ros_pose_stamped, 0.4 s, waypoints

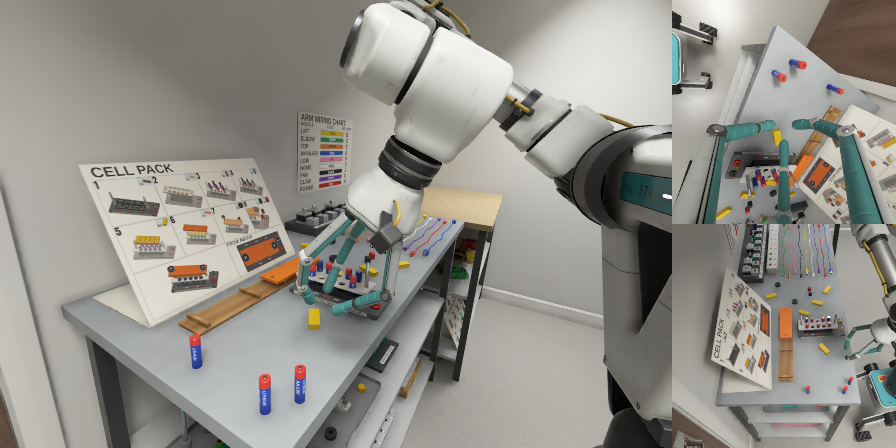R 421 46 114, 45 -13 -89, 86 -19 46, 29, tips 0 -21 199, 18 10 200, -18 10 200. Base. Camera 278 393 325, 35 -90 -27, -93 -37 5
pose: {position: {x: 0.4207, y: 0.0456, z: 0.1143}, orientation: {x: 0.760, y: 0.604, z: 0.138, w: 0.196}}
gripper: {position: 0.0288}
thumb: {thumb_x: 0.0000, thumb_y: -0.0210, thumb_z: 0.1995}
index: {index_x: 0.0180, index_y: 0.0103, index_z: 0.1995}
middle: {middle_x: -0.0179, middle_y: 0.0104, middle_z: 0.1997}
base: {forward: 0.0000, left: 0.0000, turn_left: 0.000}

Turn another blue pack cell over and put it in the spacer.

pose: {position: {x: 0.4147, y: 0.1170, z: 0.0802}, orientation: {x: 0.757, y: 0.580, z: 0.185, w: 0.239}}
thumb: {thumb_x: 0.0000, thumb_y: -0.0214, thumb_z: 0.1994}
index: {index_x: 0.0180, index_y: 0.0100, index_z: 0.1995}
middle: {middle_x: -0.0180, middle_y: 0.0100, middle_z: 0.1996}
base: {forward: 0.0000, left: 0.0001, turn_left: 0.000}
